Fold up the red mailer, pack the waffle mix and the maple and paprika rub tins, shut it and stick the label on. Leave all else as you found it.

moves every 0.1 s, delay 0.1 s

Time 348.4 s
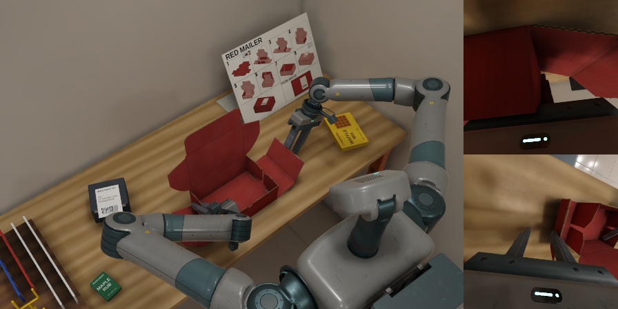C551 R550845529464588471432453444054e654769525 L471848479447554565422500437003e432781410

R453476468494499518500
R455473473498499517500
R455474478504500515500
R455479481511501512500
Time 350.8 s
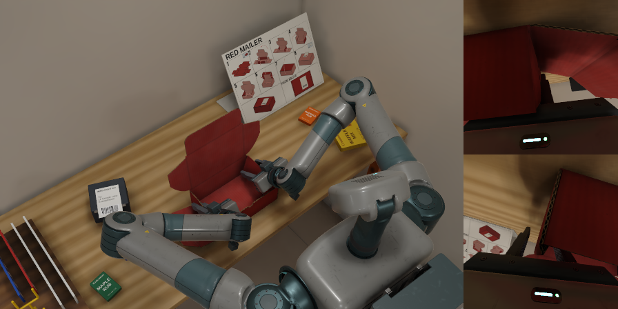C551 R518848518457562566424515437056e601771528 L472848479447555565422500437003e432781411

hold
hold
hold
hold
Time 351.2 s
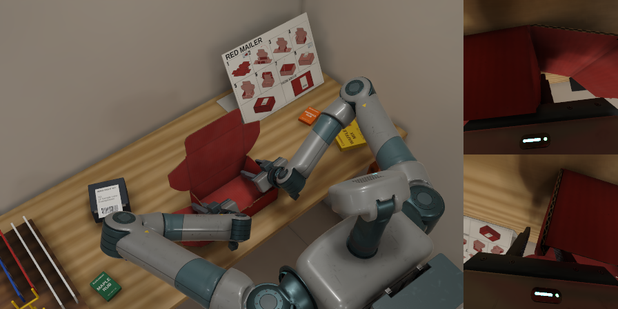C551 R518848518457562566424515437056e601771528 L472848479447555565422500437003e432781411

hold
hold
R501500501500500500461
hold
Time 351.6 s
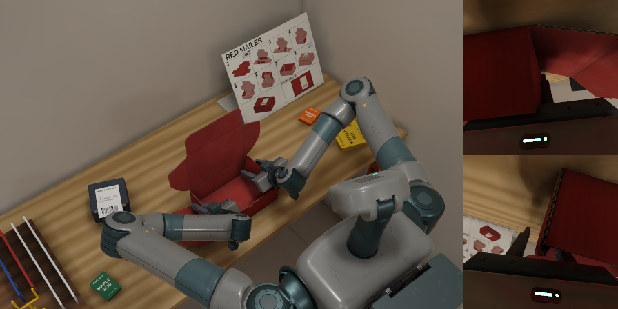C551 R518848518457562566424515437054e601771528 L472848479448555565422500437003e432781411

hold
hold
R501500502502501499500
R501503503503501500500
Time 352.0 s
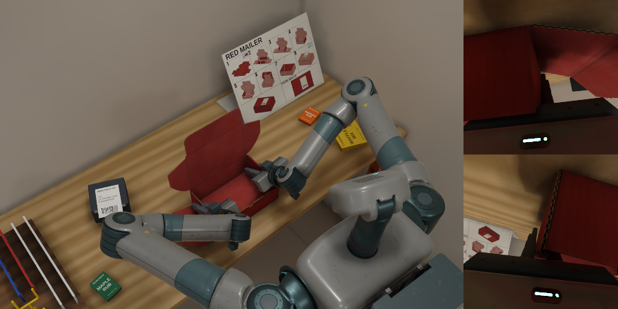C551 R518848518456562565424514436019e602771528 L472848479448555566422501437003e432781411

R500507503
R500510503504501502500
R499511503505501502500e490509498
R497514501506500503500e471491494
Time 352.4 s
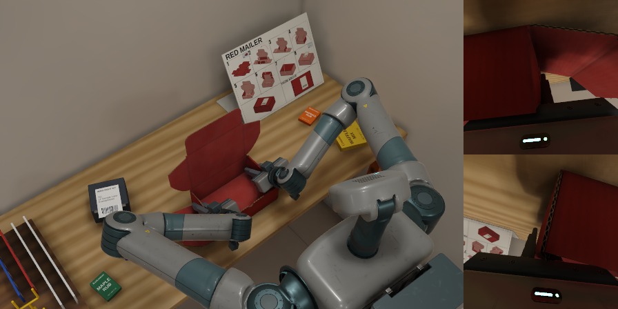C551 R518849518456561566424514436019e602772528 L472848479447555565422500437003e432781411

R496516502507499504500e450469486
R495519502508498505500e430455476
R496519505509499505500e422456468
R497518506e437479472
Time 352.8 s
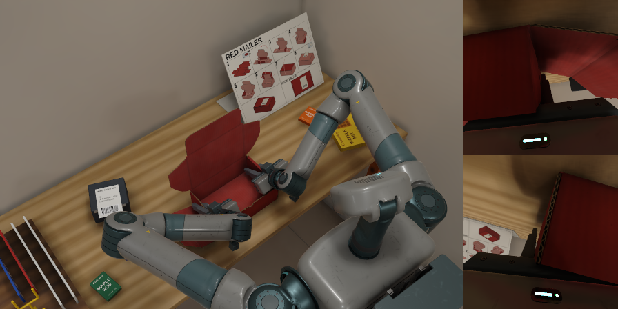C551 R518850519454559567424513436019e586751522 L472848479447555565423500437003e432781411

R497518507510500504500e459507484
R497517507e473525493
Re480533498
hold
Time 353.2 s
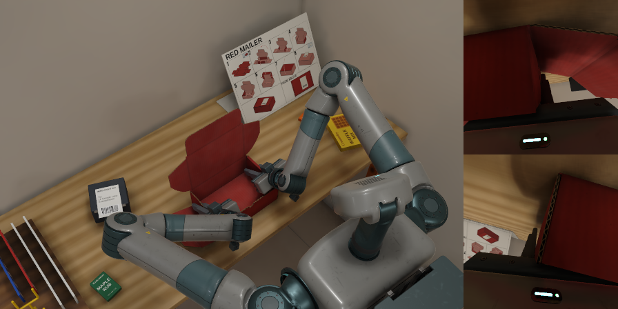C551 R518850518455561566424513436019e579744518 L472848479447555565423500436003e432781411

L498502501503501502540
L497502501503501502540
L497502501503501502539
hold
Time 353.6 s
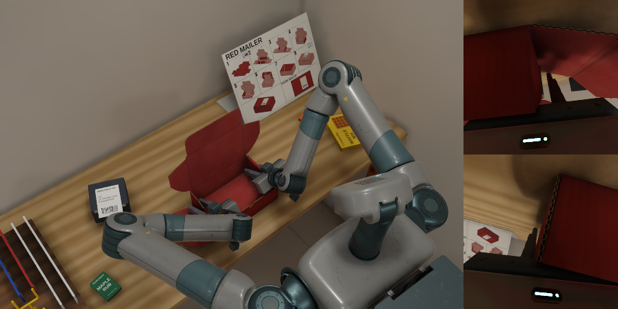C551 R518850518455561566424513436019e579744518 L472848479447555565423500436043e432781411

hold
hold
L498500500501500501500
L502484495493500495500e495478495
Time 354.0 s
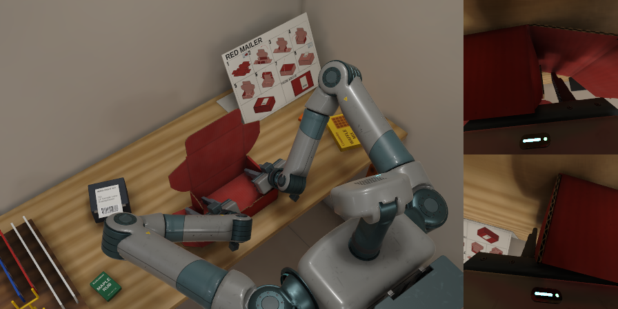C551 R518850518455561566424513436019e579744518 L472848479447555565423500436056e432781411

L506466488485500488500e489455487
Re482537500 L506453480479500482500e483444471
L503454471474500479500e479445459
R496514507511500505500 L490461460472501476500
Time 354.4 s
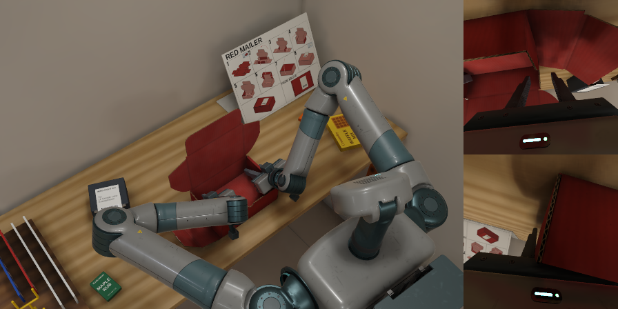C551 R518850518455561566424513436019e579744518 L473835472458576549423499436056e427765403

R497512506509500504500e491532503 L475470450470501474500
R498510505508500503500e496531505 L461480444473501473500
R499507504507501502500e500529507 L453488445478501474500
R500504504506501502500e501525506 L450496449484501476500
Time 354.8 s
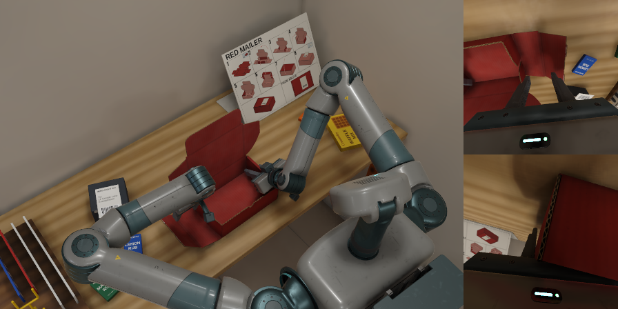C551 R518850518456562565424514436018e582745519 L461827454485597520423502437056e418756375

R500501503505501502500e501520505 L450504454489501478500
R500500502505501502500e501516505 L459515464495501480500
L473529477502501481500
L493538495508501482500
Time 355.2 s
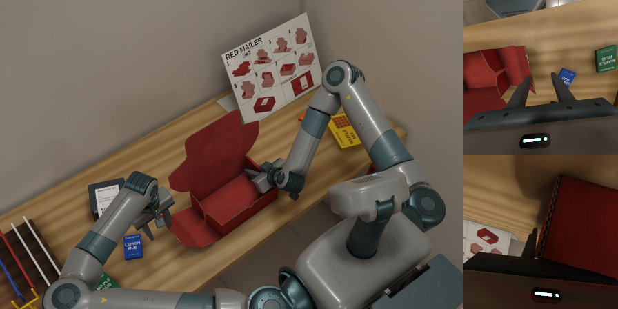C551 R518850518457563565424514436018e585747521 L446832441512599512424517438056e416763351

L511540511512500483500
R500501502504501501500 L526534525514500484500
L536524533515500484500
L541508537515500485500
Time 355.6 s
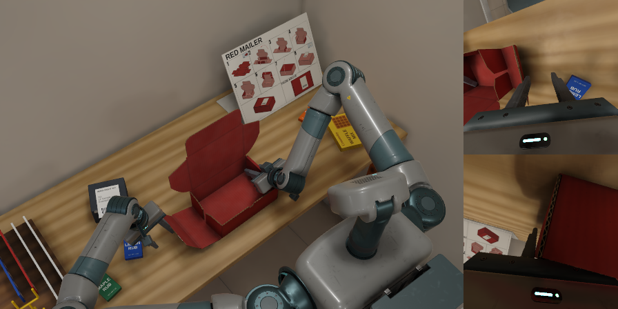C551 R518850518457562565424514436019e585748521 L452844448532591527430542443056e416773346

L542491537516500487500e500513510
L542480538516501489500e500508514
L537474538516501493500e499502514
L531474539515501499500
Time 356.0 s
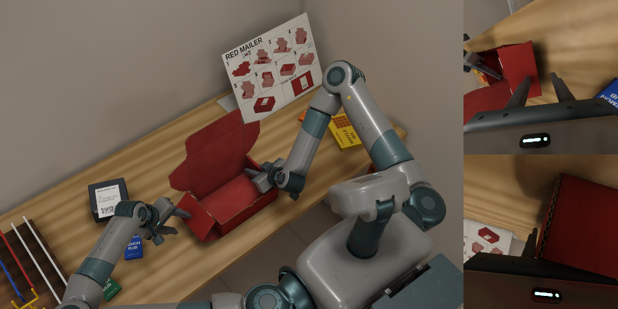C551 R518850519457562566424515437018e584748521 L466839460544579543437561453056e416776350

L527476540515500505500
L525482540513499512500
R500502500 L523489538511498518500
L518496531508496524500
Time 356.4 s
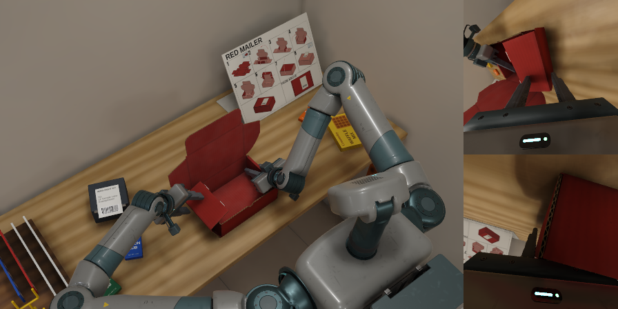C551 R518850519457562566424515437018e585748521 L475833474536576555430560463056e416774360

L511502523504493528500
L505507515501489531500
L501510511499486532500
L500512507499484532500
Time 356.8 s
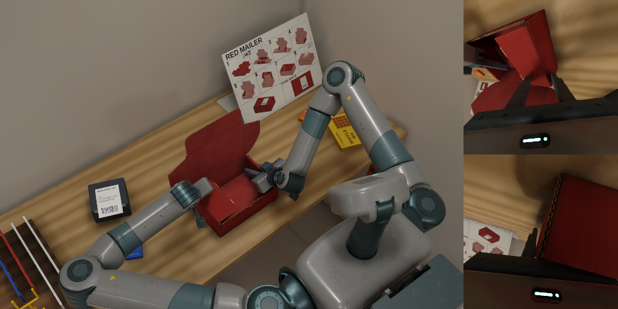C551 R518850519457562566424515437018e584748520 L477835481501581559417533455056e419771380

L500514504498483531500
L499517502499485529500
L498519500500488528500
L495521498501492526500
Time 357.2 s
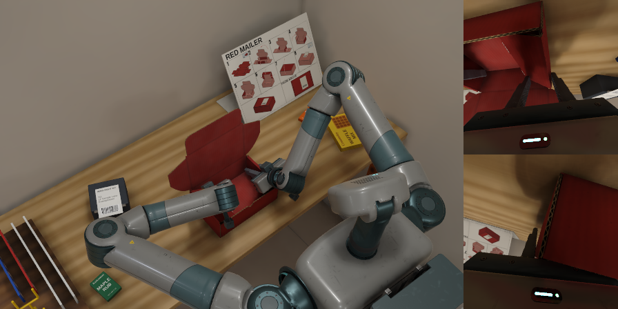C551 R518850519457562566424515437018e584748520 L477840482462574555420503440056e429774406

L493521497501496524500e528517542
L488519494501498518500
L482514490500499511500
L482510489500500505500
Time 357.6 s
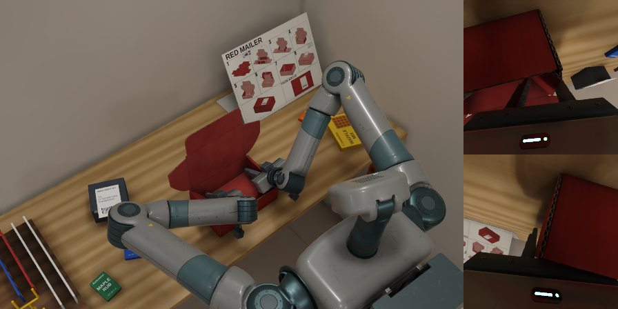C551 R518850519457562566424515437018e584748520 L474847481444562555423486437056e436779416

L488505492
hold
L497501498499499501500
L498500499
